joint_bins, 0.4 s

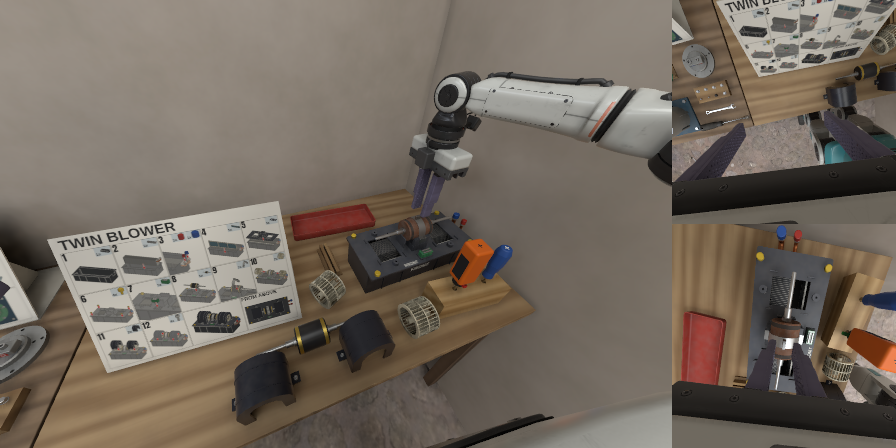R joints 108 49 -108 77 102 -89 109, 537 -346 210, -1 0 -100, -99 -12 1, 27. L joints 150 65 -113 112 -56 110 -132, 329 320 388, 0 0 -100, 0 -100 0, 128. Torso joints 405. Base. Camera 151 -21 561, 72 -19 -67, -25 -97 0

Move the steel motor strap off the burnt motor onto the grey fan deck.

131 127 120 129 131 134 128 53 128 128 128 128 128 128 128 255 128 128 128 128
